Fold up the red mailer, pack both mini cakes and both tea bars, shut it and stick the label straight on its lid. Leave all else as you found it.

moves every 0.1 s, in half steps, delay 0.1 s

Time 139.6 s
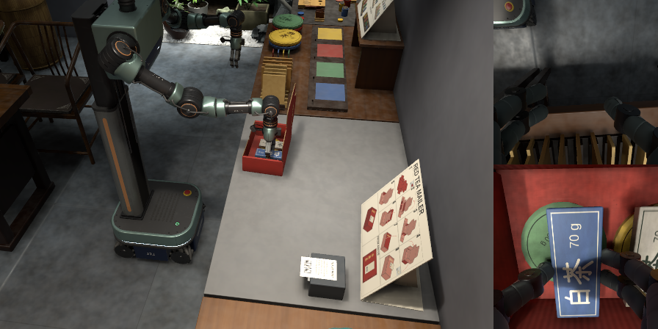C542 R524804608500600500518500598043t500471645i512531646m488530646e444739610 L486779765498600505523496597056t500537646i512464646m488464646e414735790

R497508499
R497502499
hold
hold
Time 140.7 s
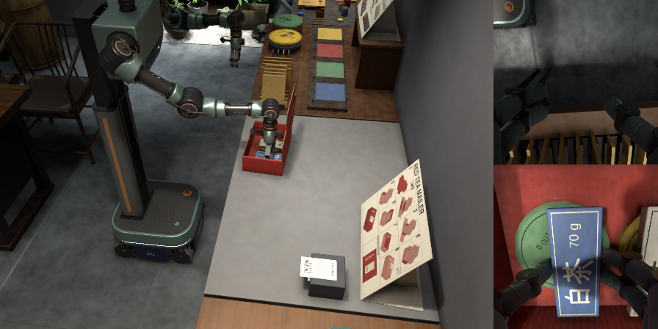C542 R524805608500600500518500598049t500467645i512533647m488533647e445739610 L486779765498600505523496597056t500537646i512464646m488464646e414735790

Rt500497500
hold
Rt500498500
L500492496497500499500
L520458476488502492500
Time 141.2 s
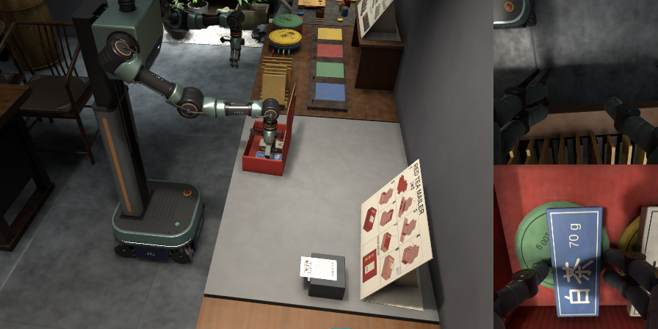C542 R524805608500600500518500598055t500464645i512536647m488535647e445739610 L486779765498600505523496597056t500537646i512464646m488464646e414735790

R497496499 L539422454481504487500
R497484499 L547400444476506485500
R497466499 L544392441473508484500
R497438499 L535388445473508484500
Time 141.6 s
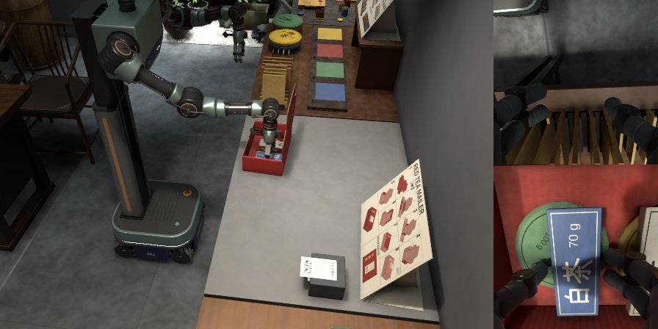C542 R524803608500600500518500598055t500463645i512536647m488535647e444740610 L495764756507599491526507596056t500537646i512464646m488464646e422731790

R497414499 L524396450476508485500
R497398499 L512432468484506489500
R496400500504502500500
R495442509520518500500 L497496497
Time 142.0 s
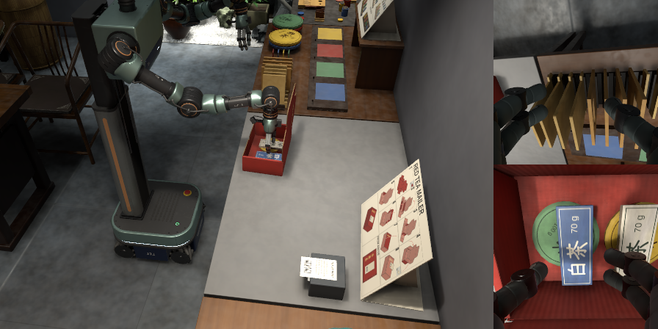C542 R524783608500600501518499598055t500463645i512536647m488536647e445739611 L500746748515596477532518593056t500537646i512464646m488464646e427727790

R494486516538536501500
R491508519548544505500
R489502520551546506500
R489492520551546510500
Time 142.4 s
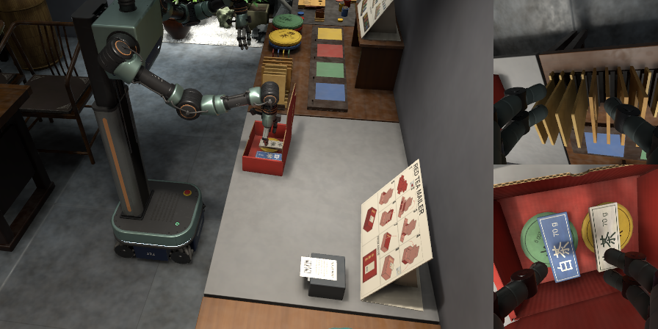C542 R523782612502597525541476588055t500463645i512536647m488536647e443740604 L500746747515596477532518593056t500537646i512464646m488464646e427727790

R488482518551544512500
R489472514551542517500
R485466511552540518500
R485456507554538522500 L497498499
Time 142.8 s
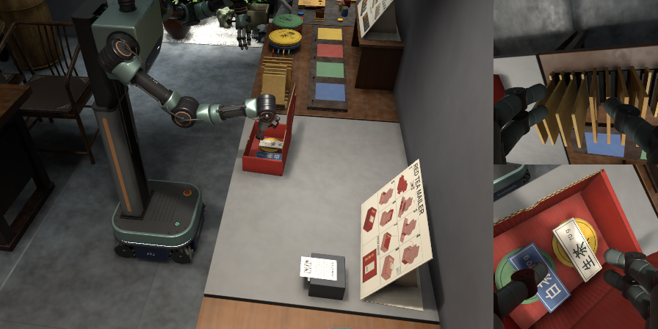C542 R521778617505582556568456559056t500463645i512536647m488536647e440743595 L500746748515596477532518593056t500537646i512464646m488464646e427727790

R483450501554536524500
R482440495554532528500
R481434491555530530500
R479428487554526533500
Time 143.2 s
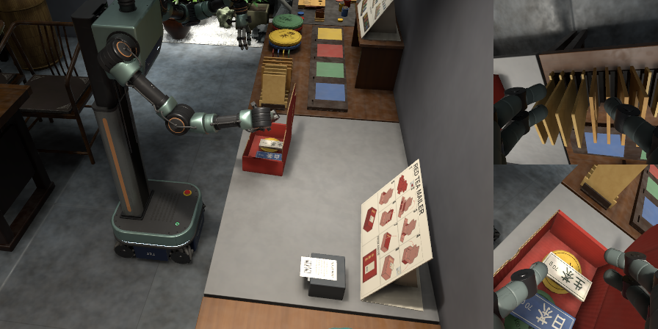C542 R519766617509558581587455522056t500463645i512536647m488536647e435745586 L500747747515596477532518593056t500537646i512464646m488464646e427727790

R476424480555522535500
R474416472555518535500
R469414466556514536500
R467410460557510538500
